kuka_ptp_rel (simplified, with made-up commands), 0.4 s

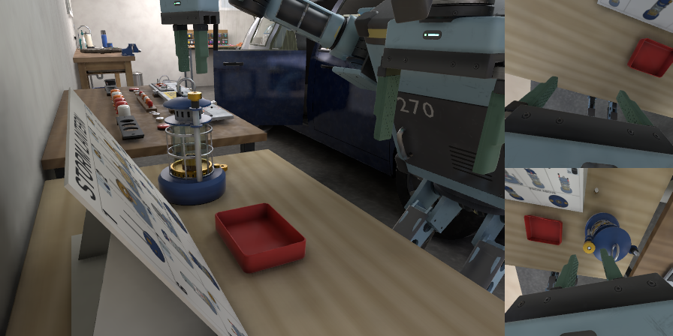R joints 146 29 -100 74 -68 99 26, 578 -194 286, -1 0 -100, 33 -95 0, 42. L joints 130 49 -78 107 -77 106 -119, 476 242 238, 0 0 -100, 0 -100 0, 110. Torso joints 372. Base. Camera 810 469 349, -44 -82 -36, -88 48 0

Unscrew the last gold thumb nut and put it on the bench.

R: PTP_REL {A1 -1.76, A2 1.40, A3 -2.45, A4 3.92, A5 -0.83, A6 -4.48, A7 1.33}
L: PTP_REL {A1 0.12, A2 -0.01, A3 0.07, A4 -0.04, A5 0.07, A6 0.10, A7 0.00}
SET_torso({t1 -0.9})
